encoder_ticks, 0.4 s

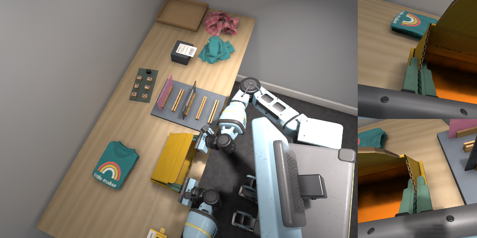R joints 110 38 -85 129 -158 93 87, 559 -127 124, 86 -1 -51, -2 -100 -1, 2. L joints 130 32 -113 130 -166 90 111, 558 114 120, 94 0 -35, 1 -100 2, 2. Torso joints 336. Base. Camera 431 178 1126, 19 -35 -92, -93 -36 -5
3298,2477,1084,3511,250,3105,3042,2,3522,2411,758,3523,164,3076,3316,2,336,0,0,2048

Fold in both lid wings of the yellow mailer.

3304,2478,1069,3519,235,3097,3044,0,3594,2390,685,3526,183,3051,3371,0,334,0,0,2048
